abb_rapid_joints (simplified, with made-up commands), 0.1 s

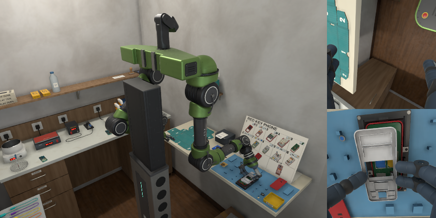R joints -1 -6 97 -42 -90 -91, 423 -294 940, 1 -4 -100, -3 100 -4, 38, tips 0 -28 129, 12 27 130, -12 27 131. L joints 8 -56 137 0 -94 0, 160 232 1010, 45 6 -89, -88 -13 -45, 126, tips 0 75 145, 12 -74 147, -12 -74 147. Torso joints 831. Base. Camera -588 -930 1931, 49 77 -41, 83 -56 -6
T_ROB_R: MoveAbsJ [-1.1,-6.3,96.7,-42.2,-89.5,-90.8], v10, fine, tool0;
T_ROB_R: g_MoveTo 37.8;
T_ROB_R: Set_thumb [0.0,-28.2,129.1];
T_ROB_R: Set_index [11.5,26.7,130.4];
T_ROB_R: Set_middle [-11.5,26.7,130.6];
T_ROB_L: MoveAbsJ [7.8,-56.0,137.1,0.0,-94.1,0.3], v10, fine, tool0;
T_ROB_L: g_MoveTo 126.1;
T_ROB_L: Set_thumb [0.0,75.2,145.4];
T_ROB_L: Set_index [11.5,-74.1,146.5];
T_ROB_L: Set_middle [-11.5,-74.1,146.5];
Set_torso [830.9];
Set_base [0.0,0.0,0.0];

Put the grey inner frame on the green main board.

T_ROB_R: MoveAbsJ [-2.5,-7.1,96.9,-41.6,-89.8,-89.7], v80, fine, tool0;
T_ROB_R: g_MoveTo 23.1;
T_ROB_R: Set_thumb [0.0,-24.7,127.7];
T_ROB_R: Set_index [11.5,23.8,129.6];
T_ROB_R: Set_middle [-11.5,23.8,129.9];
T_ROB_L: MoveAbsJ [7.5,-56.0,137.1,0.1,-94.1,0.6], v20, fine, tool0;
